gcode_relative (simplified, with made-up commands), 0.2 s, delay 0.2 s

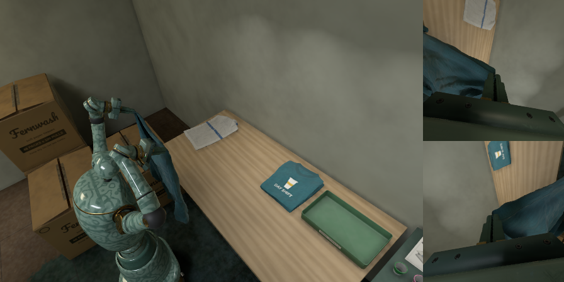R 381 -213 630, 82 14 -56, -56 0 -83, 2. L 383 215 628, 82 -13 -56, 56 0 83, 3. Base. Camera 197 -1112 1428, 33 67 -67, 82 -55 -14

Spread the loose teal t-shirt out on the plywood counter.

T1 G91 G1 X7.0 Y0.4 Z-37.3 A-0.2 B4.2 C0.0 S0.0
T2 G91 G1 X7.0 Y0.1 Z-38.8 A0.2 B3.8 C0.0 S0.0
